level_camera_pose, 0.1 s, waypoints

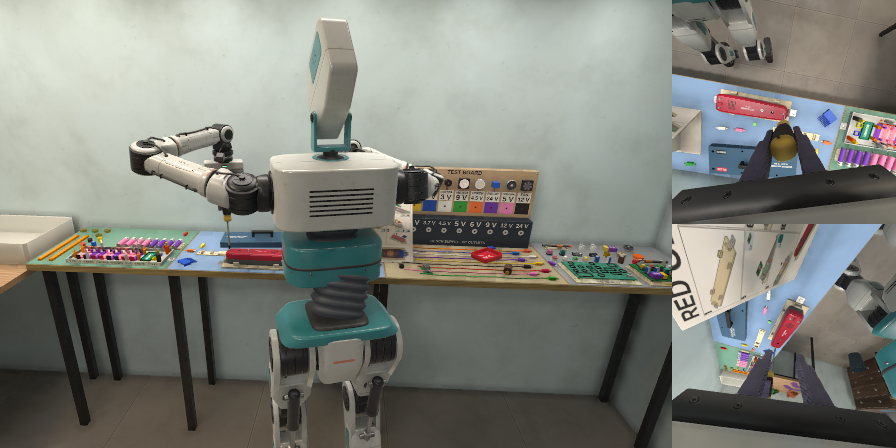R -105 470 1466, -66 73 -16, 24 0 -97, 44. L -380 486 1434, 0 100 0, -96 0 -29, 35. Base. Camera 712, 1 35 94, 100 -2 0
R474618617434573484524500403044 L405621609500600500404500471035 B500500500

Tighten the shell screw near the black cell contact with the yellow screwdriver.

R474617616434574484524500403044 L404621608500600500441500419001
